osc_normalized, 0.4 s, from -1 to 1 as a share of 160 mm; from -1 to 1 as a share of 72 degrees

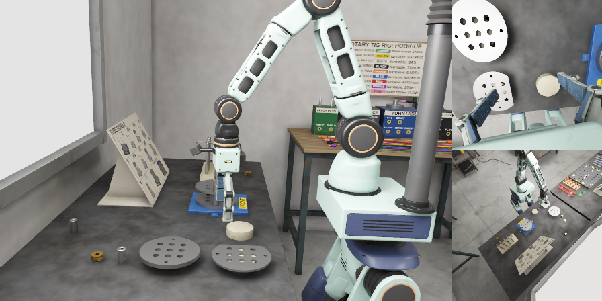R 378 21 952, 0 -1 -100, 15 -99 1, 138. Base. Camera 372 1029 1360, 1 -97 -23, -100 -2 4

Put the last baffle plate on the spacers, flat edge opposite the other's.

[-0.214, 0.474, -0.149, 0.001, -0.002, -0.091, -1.00, 0.000, 0.000, 0.000]
